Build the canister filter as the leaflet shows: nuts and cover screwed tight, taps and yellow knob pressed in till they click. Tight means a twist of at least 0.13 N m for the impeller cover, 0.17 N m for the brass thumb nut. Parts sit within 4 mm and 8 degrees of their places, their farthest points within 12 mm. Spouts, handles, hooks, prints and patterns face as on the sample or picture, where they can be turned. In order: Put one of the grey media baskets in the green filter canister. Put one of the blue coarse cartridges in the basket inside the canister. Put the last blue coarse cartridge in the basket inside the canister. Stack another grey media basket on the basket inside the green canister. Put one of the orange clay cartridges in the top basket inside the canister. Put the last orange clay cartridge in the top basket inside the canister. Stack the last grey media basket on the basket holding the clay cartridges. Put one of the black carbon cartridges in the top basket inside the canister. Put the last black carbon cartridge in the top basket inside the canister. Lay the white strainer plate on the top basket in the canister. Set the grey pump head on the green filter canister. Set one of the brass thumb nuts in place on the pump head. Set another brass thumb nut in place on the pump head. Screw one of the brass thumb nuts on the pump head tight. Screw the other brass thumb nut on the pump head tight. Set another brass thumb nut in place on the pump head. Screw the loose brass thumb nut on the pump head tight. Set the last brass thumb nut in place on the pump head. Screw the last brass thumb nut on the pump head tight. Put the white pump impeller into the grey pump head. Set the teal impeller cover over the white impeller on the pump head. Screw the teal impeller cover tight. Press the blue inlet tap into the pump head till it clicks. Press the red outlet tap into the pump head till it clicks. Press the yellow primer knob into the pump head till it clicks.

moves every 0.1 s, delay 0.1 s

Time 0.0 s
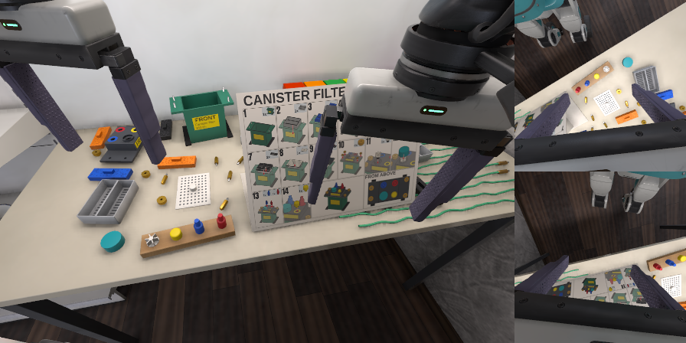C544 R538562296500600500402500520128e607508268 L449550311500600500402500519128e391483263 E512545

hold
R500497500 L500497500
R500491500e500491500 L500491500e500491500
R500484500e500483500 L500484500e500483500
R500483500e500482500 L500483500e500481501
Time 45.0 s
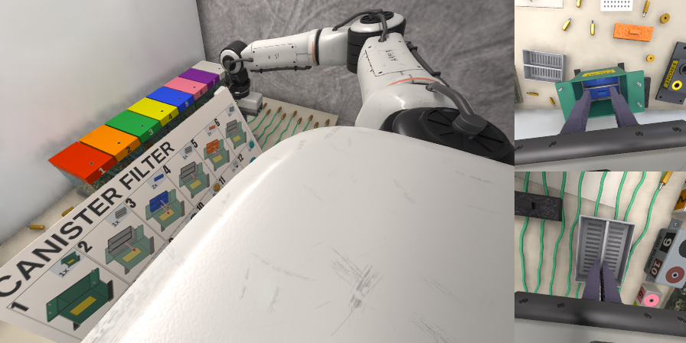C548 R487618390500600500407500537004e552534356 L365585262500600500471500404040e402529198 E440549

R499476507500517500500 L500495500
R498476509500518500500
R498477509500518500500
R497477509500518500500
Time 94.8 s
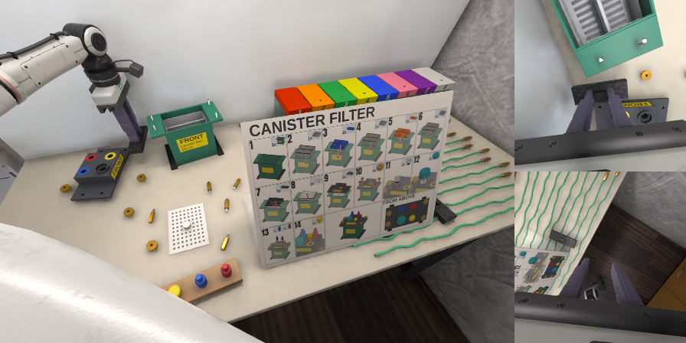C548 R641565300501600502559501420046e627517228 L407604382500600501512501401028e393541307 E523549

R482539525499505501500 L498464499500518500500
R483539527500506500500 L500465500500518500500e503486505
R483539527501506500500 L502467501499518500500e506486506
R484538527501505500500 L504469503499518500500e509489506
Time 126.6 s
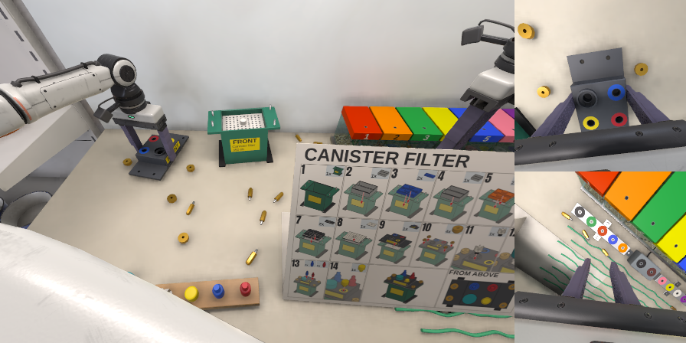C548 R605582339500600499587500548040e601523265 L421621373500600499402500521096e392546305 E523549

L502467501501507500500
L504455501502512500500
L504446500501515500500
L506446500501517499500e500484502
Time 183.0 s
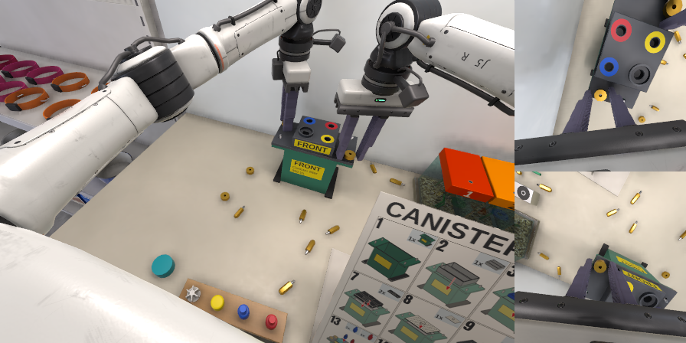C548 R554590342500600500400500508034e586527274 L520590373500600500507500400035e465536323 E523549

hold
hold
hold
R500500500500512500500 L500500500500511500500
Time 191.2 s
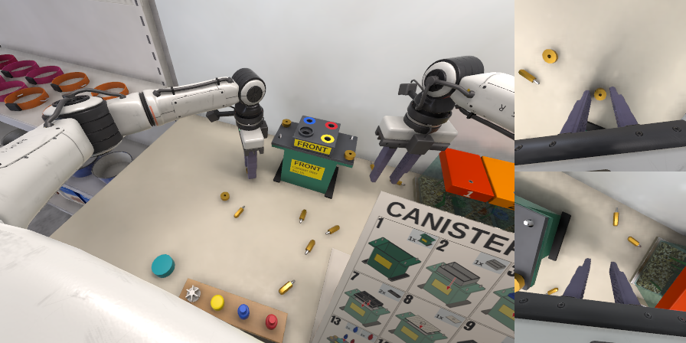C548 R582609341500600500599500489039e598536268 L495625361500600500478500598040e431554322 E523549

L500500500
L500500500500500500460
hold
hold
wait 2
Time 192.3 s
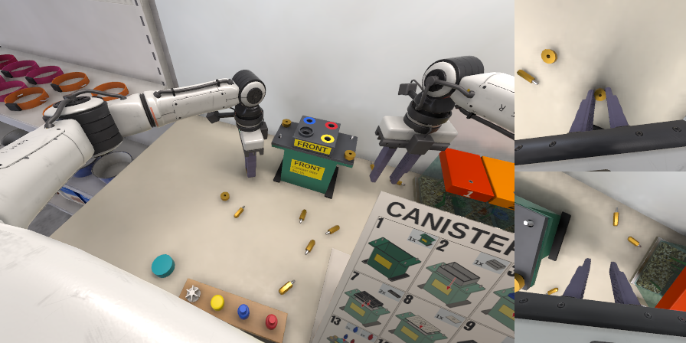C548 R582609340500600500599500489039e598536268 L495625360500600500478500598022e431554322 E523549

L501468501500491500500
L501460500499485500500
L502454500499482500500
L503452500500482500500
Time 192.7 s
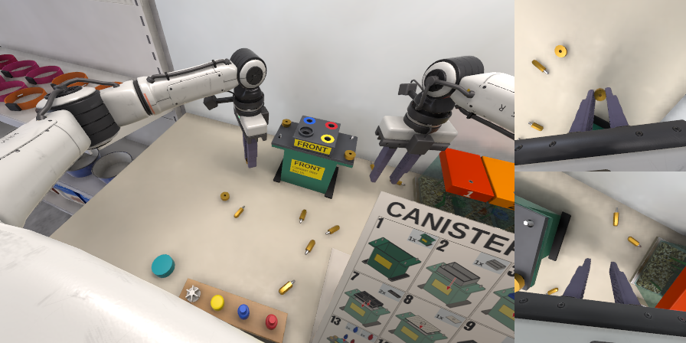C548 R582609340500600500599500489039e598536268 L496609361500600500462500593022e431548324 E523549

L506452500500482500500e507477504
L509454500500481500500
L518459501500481500500
L528468502499482500500e530475504
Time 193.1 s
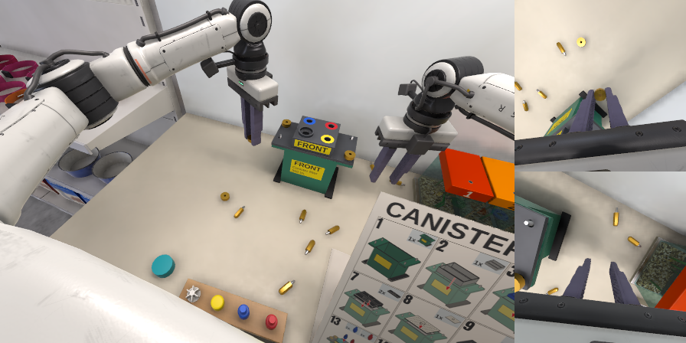C548 R582609341500600500599500489039e598536268 L499589361500600500437500578022e437539326 E523549

L535483503499483501500e535478500
L536496504501485500500
L528504503501489500500
L517505502501493500500
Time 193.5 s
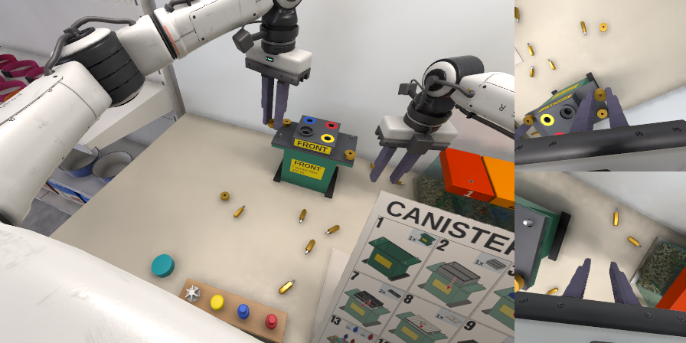C548 R582609340500600500599500489039e598536268 L513582362500600499420500560022e452532326 E523549

L508503501
L502501500500499499500
hold
hold
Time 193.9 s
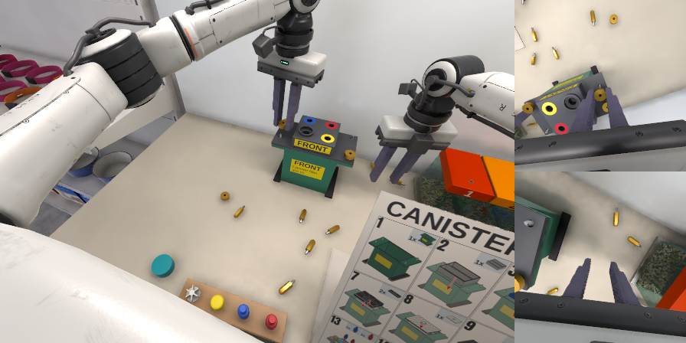C548 R582609341500600500599500489039e598536268 L517583363500600500417500556022e453533326 E523549

L498504497
L496508495
L497510497
L499509499
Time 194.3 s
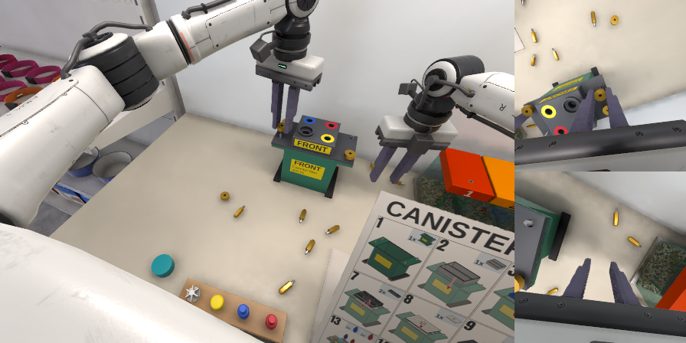C548 R582609341500600500599500489039e598536268 L516586361500600500417500556022e451534326 E523549

L500509500
L500507500
hold
hold
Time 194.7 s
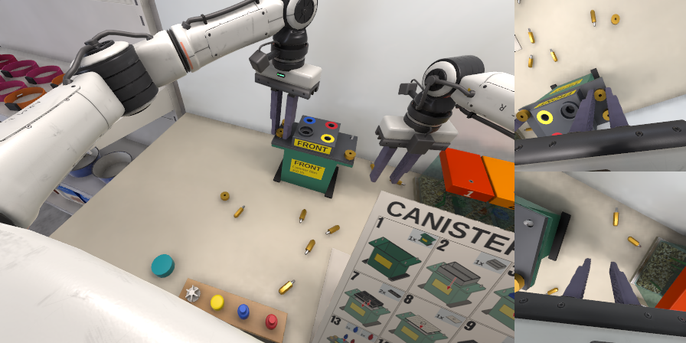C548 R582609341500600500599500489039e598536268 L516589361500600500417500556022e451536326 E523549

L500501500500521500500
L500501500500543500500
L500501500500550500500e499496500
L500501500500550500500
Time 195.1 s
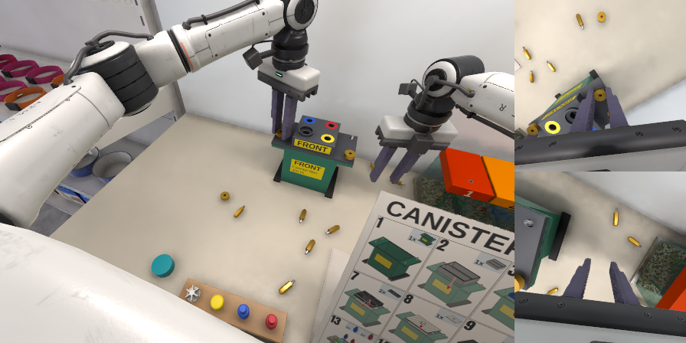C548 R582609341500600500599500489039e598536268 L516589361500600500447500585022e451535326 E523549

L500501500500550500500
L499501500500550500500
L499501500500550500500
L499501500500550500500
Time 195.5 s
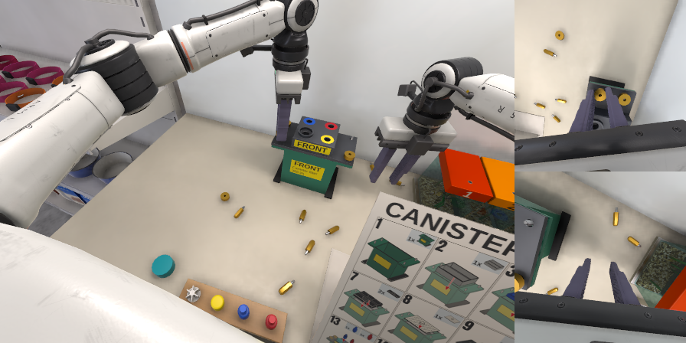C548 R582610341500600500599500489039e598536268 L516590361500600500521500598022e451536326 E523549

L499501500500551500500e499496501
L499501500500551500500
L499501501500550500500
L499501501500550500500
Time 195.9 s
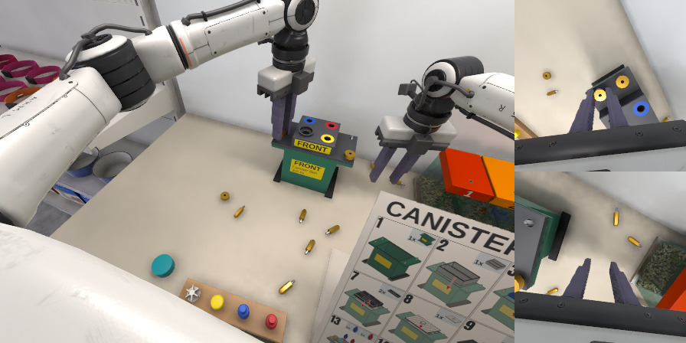C548 R582609341500600500599500489039e598536268 L516589361500600500588500547022e450534326 E523549

L499501501500550500500
L499501501500551500500e498498501
L499501501500551500500
L499501501500550500500
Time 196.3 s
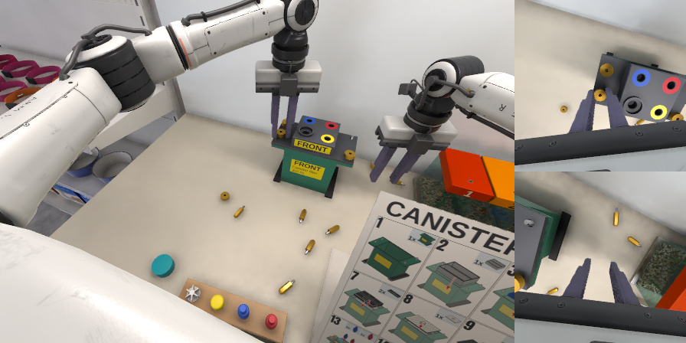C548 R582609341500600500599500489039e598536268 L515590361500600500598500482022e450534326 E523549

L500501501500550500500
L500501501500547500500e499498501
L500501501500529500500
L500501501500510500500
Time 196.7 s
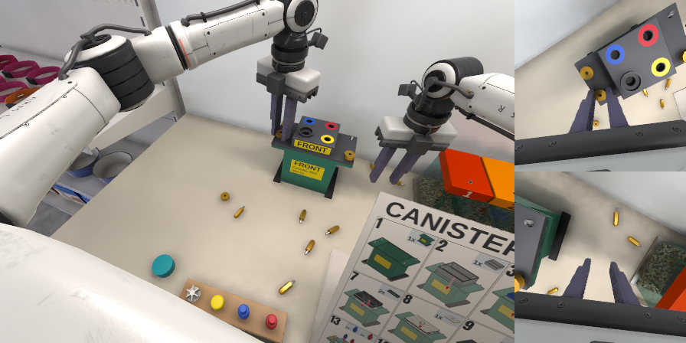C548 R582610341500600500599500489039e598536268 L515590361500600500562500421022e450534326 E523549

hold
hold
L500501501500500500512
hold
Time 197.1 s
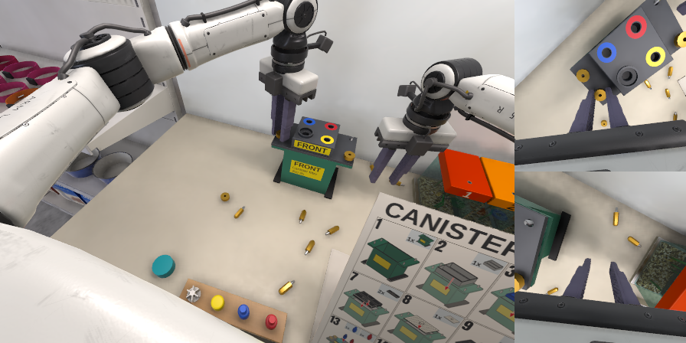C548 R582610341500600500599500489039e598536268 L515590361500600500560500420022e450534326 E523549

hold
hold
hold
hold
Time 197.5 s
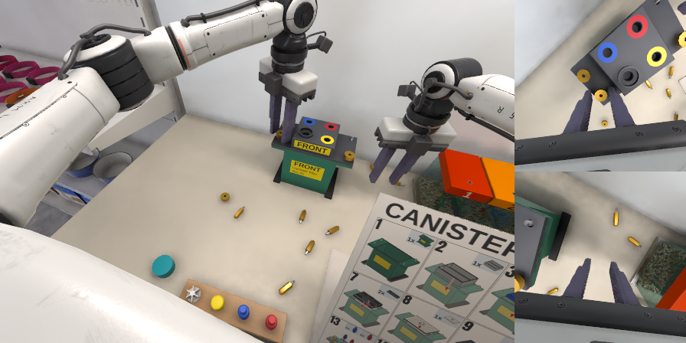C548 R582610340500600500599500489039e598536268 L515590361499600500560500420034e450534326 E523549

L501500499500496499500
L501500499500478499500
L500500500500459500500
Re500500501 L500500500500450500500e501499500
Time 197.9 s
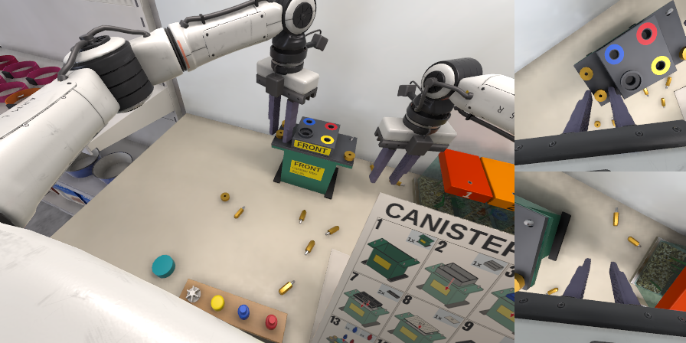C548 R582610340500600500599500489039e598536268 L515590361500600500583500444034e450535326 E523549

L501500500500448500500
L500499500500448500500
L501499500500449500500
L500501499500449500500e500499500
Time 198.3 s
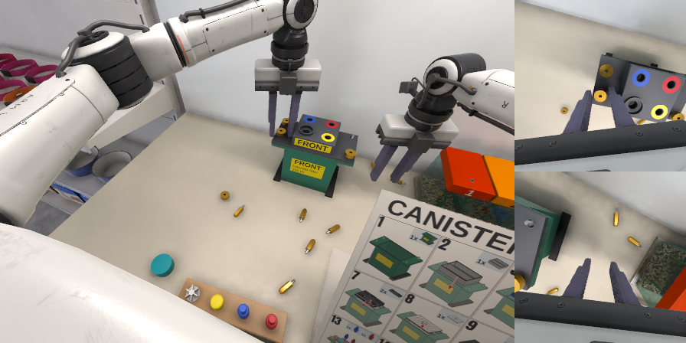C548 R582608341500600500599500489039e598535268 L516589361500600500596500528034e450534326 E523549

L500500500500449500500
L500500500500448500500
L501501500499448500500
L501500500500449500500
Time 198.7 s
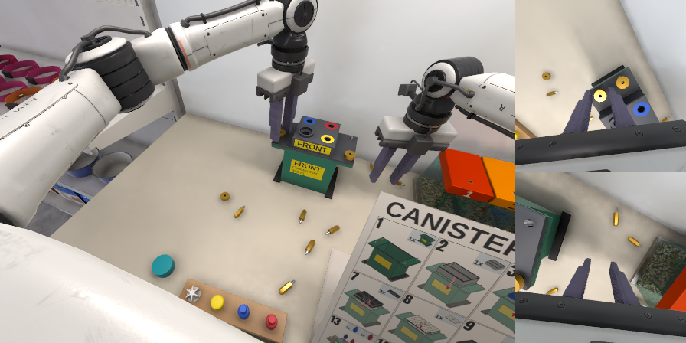C548 R582609340500600500599500489039e598535268 L516590361500600500556500583034e450535326 E523549

L500500500500449500500e499500500
L499500500500449500500
L499499501500448500500
L500500501500448500500
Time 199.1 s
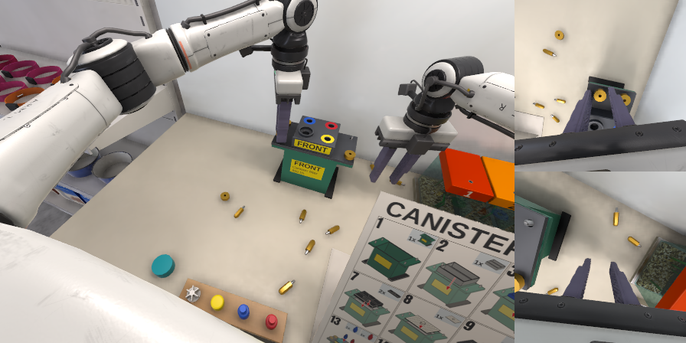C548 R582609340500600500599500489039e598535268 L516590361500600500481500598034e450536326 E523549

L501500500500449500500
L500500500499449500500e501500500
L500500500499449500500
L499500501500448500500
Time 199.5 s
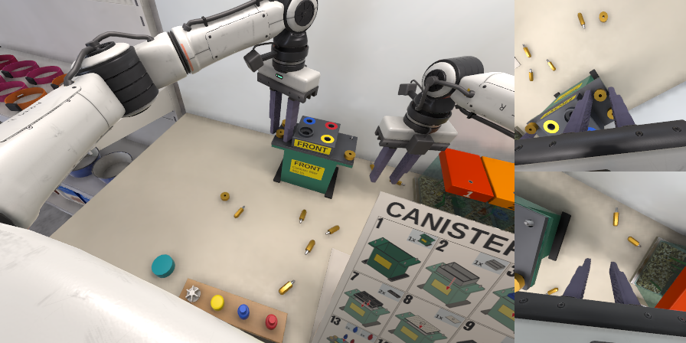C548 R582609341500600500599500489039e598535268 L516590361500600500417500556034e451536326 E523549

L499500500500448500500
L499500500500449500500e498500500
L500500500500449500500
L500500500500448500500
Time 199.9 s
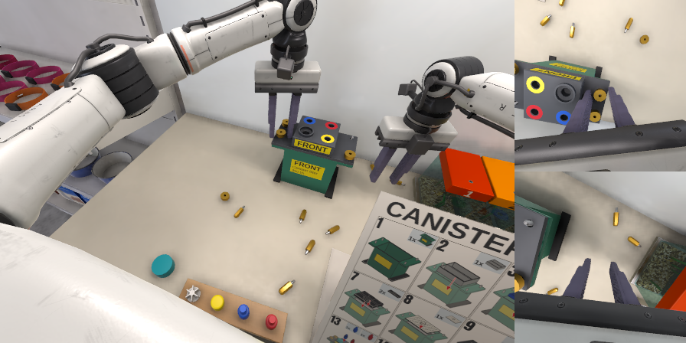C548 R582609340500600500599500489039e598535268 L516589361500600500404500472034e451537326 E523549

L500500500500448500500
L500500500500449500500e500500500
L500500500500449500500
L499500500500449500500
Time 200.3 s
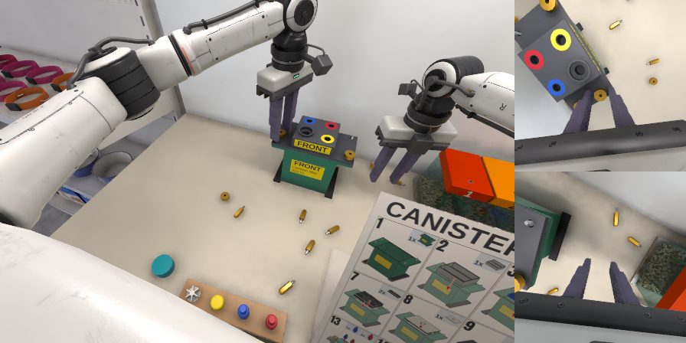C548 R582609341500600500599500489039e598535268 L515590361500600500444500417034e451538326 E523549

L500500499500452500500
L500500500500470500500
hold
L500500500500499500500
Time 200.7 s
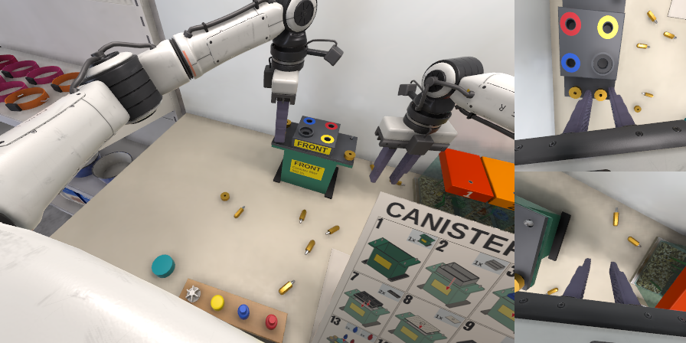C548 R582609340500600500599500489039e598535268 L515590361500600500487500401034e451539326 E523549

L500500500500500500466
hold
hold
hold
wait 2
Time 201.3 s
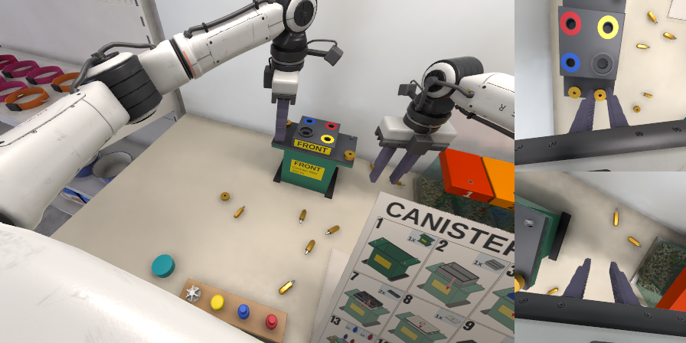C548 R582609341500600500599500489039e598535268 L515590361500600500487500401022e451539326 E523549

L500500501500504500500
L500500501500522500500
L501500501500541500500
L501500501500550500500e498494500
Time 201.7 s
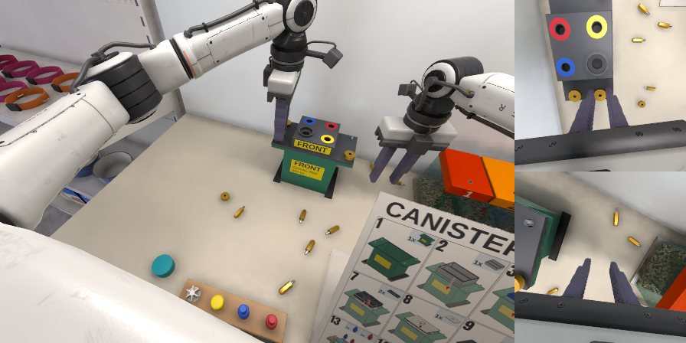C548 R582609341500600500599500489039e598535268 L515590361500600500456500410022e451539326 E523549

L501500501500552499500
L501500501500551499500
L501500500500551500500
L501500500500552500500
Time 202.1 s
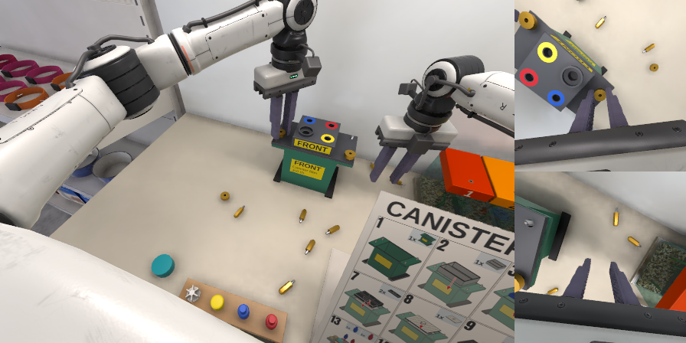C548 R582609341500600500599500489039e598535268 L515589361500600500405500468022e451537326 E523549

L501500500500552500500e499495500
L500500500500551500500
L500500500500551500500
L500500500500552500500
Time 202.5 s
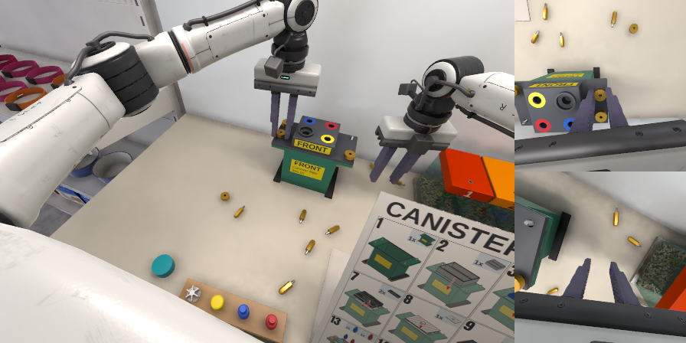C548 R582609341500600500599500489039e598535268 L516590361500600500410500544022e451536326 E523549

L500500500500552500500
L500500500500551500500
L500500500500551500500e498496500
L499500500500552500500
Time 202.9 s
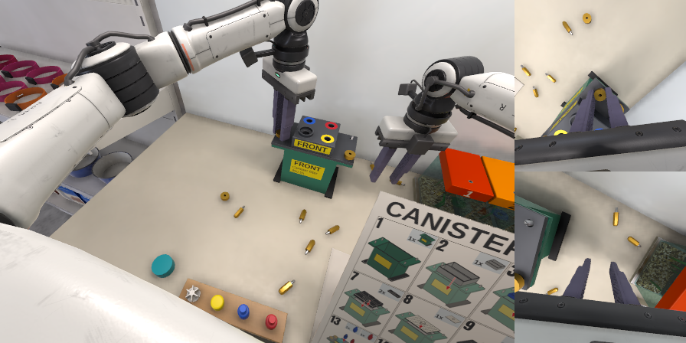C548 R582609341500600500599500489039e598535268 L516590361500600500468500595022e451535326 E523549

L499500500500552500500
L499500500500551500500
L499500500500551500500
L499500500500552500500e498495501
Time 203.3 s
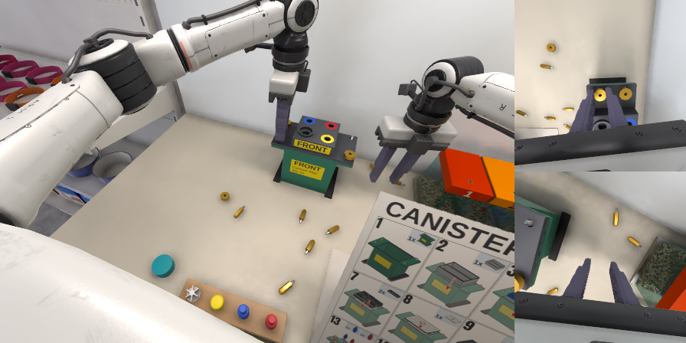C548 R582609341500600500599500489039e598535268 L516590361500600500545500589022e450535326 E523549

L499500500500552500500
L499500501500551500500
L499500501500551500500
L499500501500552500500
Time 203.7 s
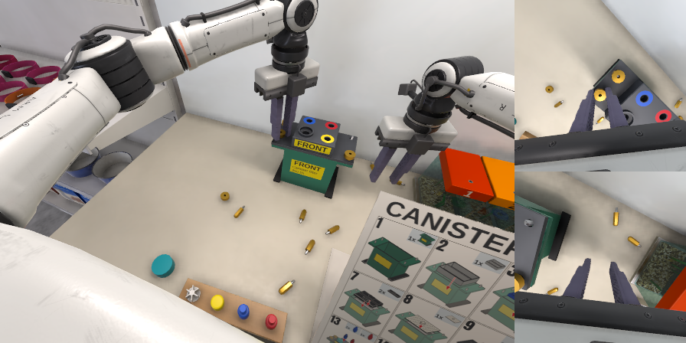C548 R582609341500600500599500489039e598535268 L516590361500600500595500531022e450534326 E523549

L499500501500552500500
L499500501500551500500e500497501
L499500501500551500500
L500500501500552500500
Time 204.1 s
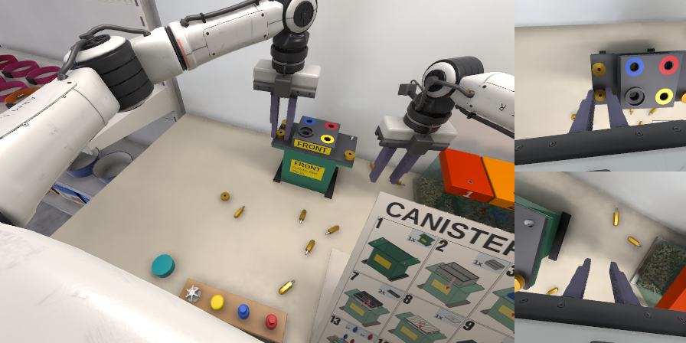C548 R582610341500600500599500489039e598535268 L515590361500600500584500446022e450534326 E523549

L500500501500548500500
L500500501500530500500
hold
hold
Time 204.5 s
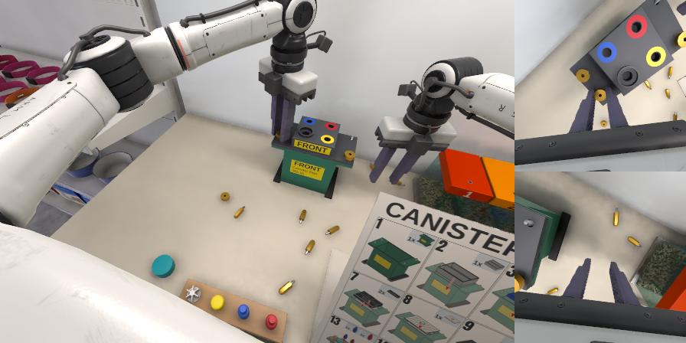C548 R582610341500600500599500489039e598535268 L515590361500600500559500419022e450534326 E523549

hold
L500500501500500500512
hold
hold
hold
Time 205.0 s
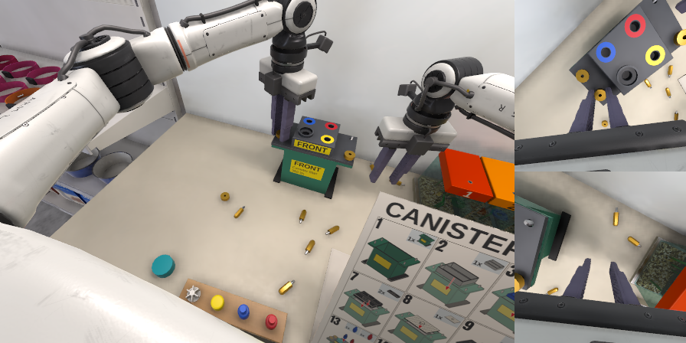C548 R582610341500600500599500489039e598535268 L515590361500600500559500419022e450534326 E523549

hold
hold
Re500500501 L501500499500488500500e500497500
L501500499500467500500
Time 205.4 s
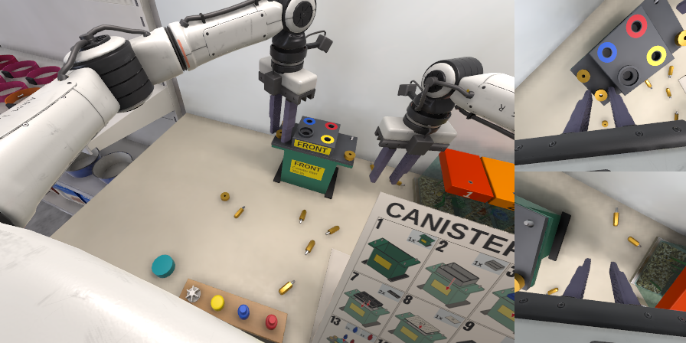C548 R582609341500600500599500489039e598535268 L515590361500600500565500424034e450533326 E523549

L500499500500453500500
L500500500500449500500
L501500500500448500500
L501500500500448500500e501499501
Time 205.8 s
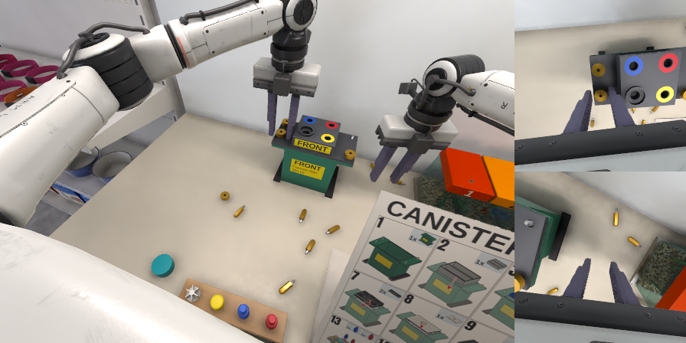C548 R582609341500600500599500489039e598534268 L515589361500600500599500488034e450534326 E523549

Re501503498 L500500500500449500500
L500500500500449500500
L500501500500449500500
L501500500500449500500
